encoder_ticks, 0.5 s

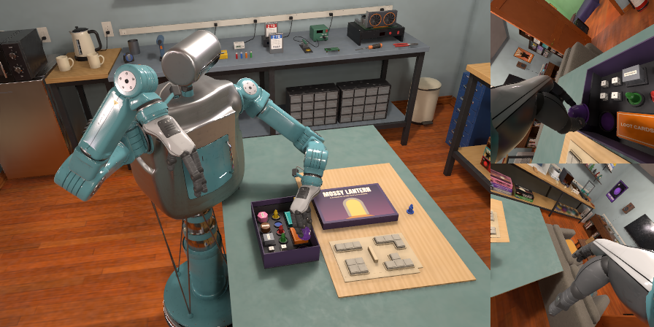R joints 114 45 -50 92 76 -115 38, 489 -287 474, 0 0 -100, 100 0 0, 96, tips 15 -12 123, 21 106 124, 4 106 125. L joints 52 30 -44 103 63 -67 -33, 523 67 106, 30 -8 -95, -20 97 -14, 16, tips 15 -25 124, 15 -67 126, 7 -45 64. Torso joints 306. Base. Camera 1107 -616 958, -65 52 -56, 66 75 -6
3348,2563,1477,3092,2908,740,2485,96,15,-12,123,21,106,124,4,106,125,2638,2385,1548,3223,2761,1291,1675,16,15,-25,124,15,-67,126,7,-45,64,306,0,0,2048

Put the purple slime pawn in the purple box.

3348,2563,1477,3092,2908,740,2485,96,15,-12,123,21,106,124,4,106,125,2596,2389,1542,3202,2750,1335,1651,1,15,-28,123,15,-64,125,7,-43,68,306,0,0,2048
